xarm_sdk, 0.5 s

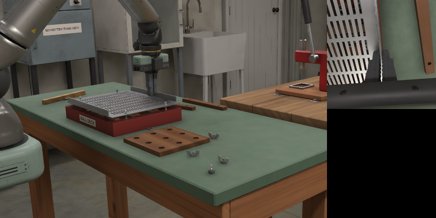R 575 61 68, -2 0 -100, 100 -1 -2, 3. Base. Camera -276 -1129 369, 58 78 -24, 79 -61 -5
arm.set_servo_cartesian([574.8, 61.0, 68.4, -178.8, 0.0, 89.7])
arm.set_gripper_position(20)
base.move(0.0, 0.0, 0.0)

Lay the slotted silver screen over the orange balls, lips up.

arm.set_servo_cartesian([574.8, 61.2, 56.4, -178.1, 0.0, 89.7])
arm.set_gripper_position(0)
